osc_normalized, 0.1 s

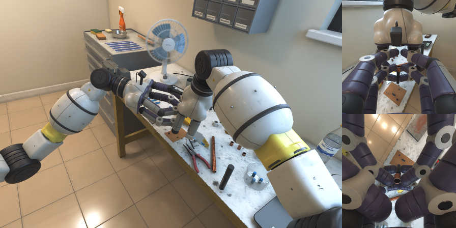R 858 -163 81, 18 21 -96, 97 15 21, 6, tips 29 -16 210, 29 15 210, -29 10 209, -29 -10 209. L 832 -149 178, 18 -97 -17, -97 -15 -21, 3, tips 29 16 232, 29 -12 232, -29 -18 234, -29 19 234. Camera 258 -344 602, 74 31 -59, 45 -89 10

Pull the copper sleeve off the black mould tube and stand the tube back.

[0.000, 0.000, 0.000, 0.000, 0.000, 0.000, 1.00, 0.000, 0.000, 0.000, 0.000, 0.000, 0.000, 0.000, 0.000, 0.000, 0.000, 0.000, 0.000, 0.000, 0.000, 0.000, 0.000, 0.000, 0.000, 1.00, 0.000, -0.070, -0.033, 0.000, 0.096, -0.050, 0.000, 0.093, -0.046, 0.000, -0.092, -0.047]
